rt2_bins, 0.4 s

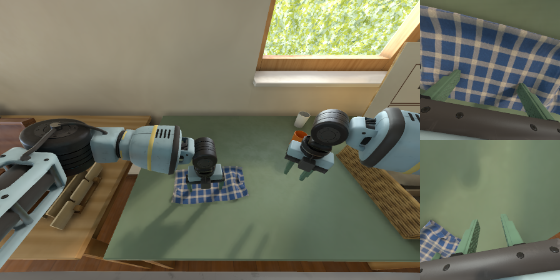R 456 -296 102, 0 -1 -100, -51 -86 1, 40. L 449 17 14, 1 0 -100, 8 -100 0, 105. Base. Head 0 45. Camera 189 0 530, 71 0 -70, 0 -100 0

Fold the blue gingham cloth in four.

0 128 128 128 128 128 128 162 107 127 128 128 128 126 11 128 128 128 128 128
